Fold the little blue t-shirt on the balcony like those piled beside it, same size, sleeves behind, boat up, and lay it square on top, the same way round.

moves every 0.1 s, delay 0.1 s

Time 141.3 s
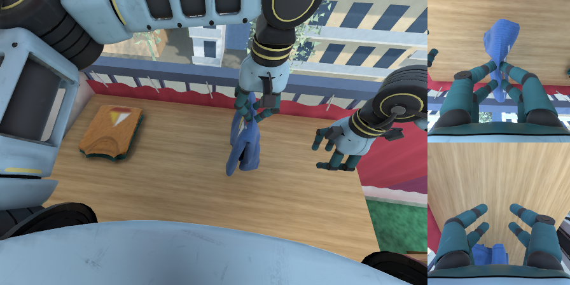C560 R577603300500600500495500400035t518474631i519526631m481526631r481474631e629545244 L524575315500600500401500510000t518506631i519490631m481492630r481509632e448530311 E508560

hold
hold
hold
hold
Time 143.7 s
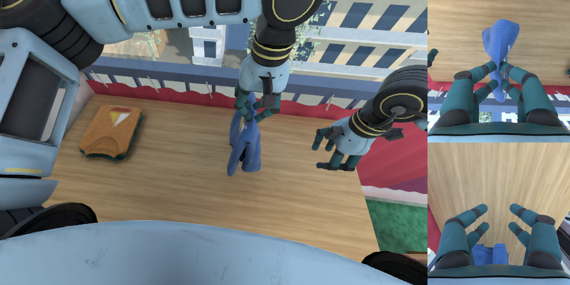C560 R576603300500600500495500400035t518474631i519526631m481526631r481474631e628545244 L524575315500600500401500510000t518506631i519490631m481492630r481509632e448530312 E508560

hold
hold
hold
hold
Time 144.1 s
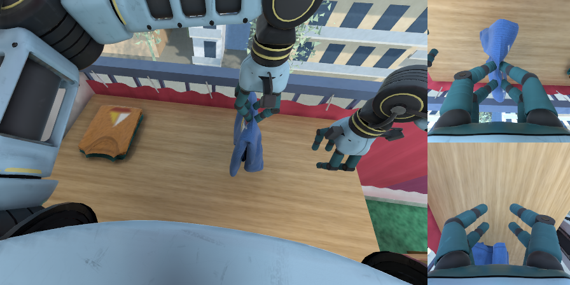C560 R576603300500600500495500400035t518474631i519526631m481526631r481474631e628545244 L524575315500600500401500510000t518506631i519490631m481492630r481509632e448530312 E508560

hold
hold
hold
hold
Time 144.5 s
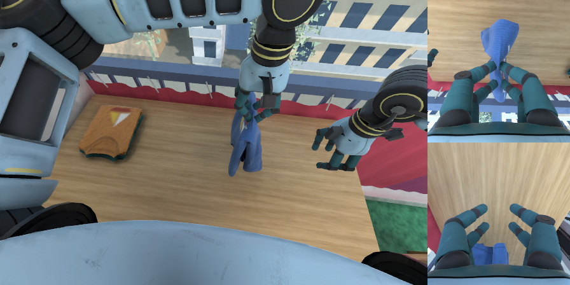C560 R576603300500600500495500400035t518474631i519526631m481526631r481474631e628545244 L524575315500600500401500510000t518506631i519490631m481492630r481509632e448530312 E508560

hold
hold
hold
hold
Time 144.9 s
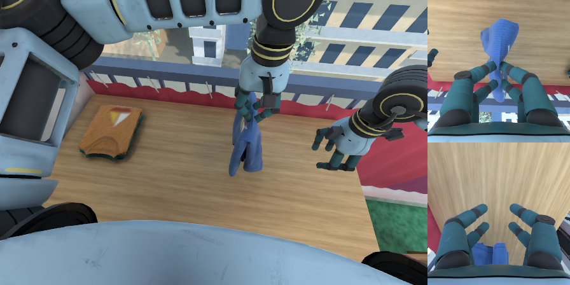C560 R576603300500600500495500400035t518474631i519526631m481526631r481474631e628545244 L524575315500600500401500510000t518506631i519490631m481492630r481509632e448530312 E508560

L494500498500498500500
L489500498500497500500
L485499497500495499500
L483499497500495499500
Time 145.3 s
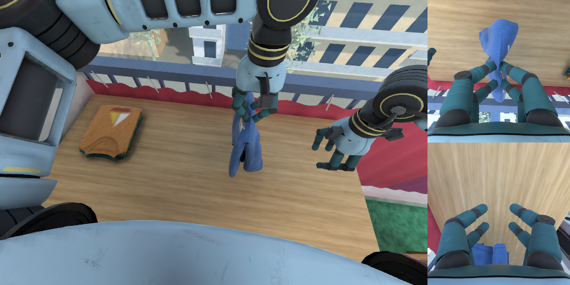C560 R576603300500600500495500400035t518474631i519526631m481526631r481474631e628545244 L522575314500600500400500508000t518506631i519490631m481492630r481509632e446530312 E508560

L482499497500494500500
L481500497500493500500
L480500497500493500500
L479500497500493500500
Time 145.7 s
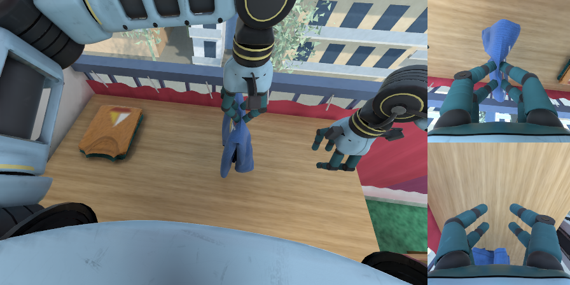C560 R576603300500600500495500400035t518474631i519526631m481526631r481474631e628545244 L516575314501600501400501500000t518506631i519490631m481492630r481509632e440530312 E508560

L478499496500493500500
L477499496500492500500
L476499496500491499500t501473483
L475500496500491499500
